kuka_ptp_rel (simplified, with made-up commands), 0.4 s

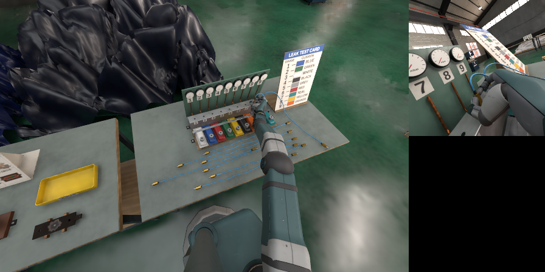R joints -57 84 43 -28 69, 501 759 891, -7 94 -34, 97 14 19, 1, tips 20 37 106, 18 60 106, 6 45 62. Torso joints 631. Base. Head 70 60. Camera -38 235 1566, 17 47 -87, 94 -34 0

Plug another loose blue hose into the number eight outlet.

PTP_REL {A1 -0.01, A2 2.82, A3 -3.14, A4 -0.76, A5 -1.16}
GRIP(0.0)
SET_thumb({thumb_x -1.0, thumb_y -1.1, thumb_z 0.9})
